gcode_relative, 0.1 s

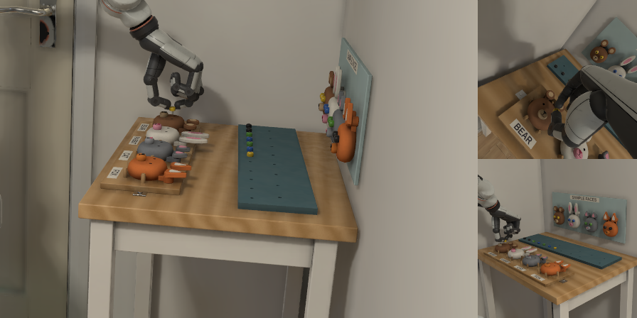R 585 79 50, -1 1 -100, 99 -12 -1, 0, tips 24 51 155, 26 79 156, 9 62 97, -14 58 86, -31 57 79. Base. Camera -7 -1598 460, 40 87 -28, 92 -39 8

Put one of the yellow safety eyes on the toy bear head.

G91 G1 X0.5 Y0.4 Z-2.6
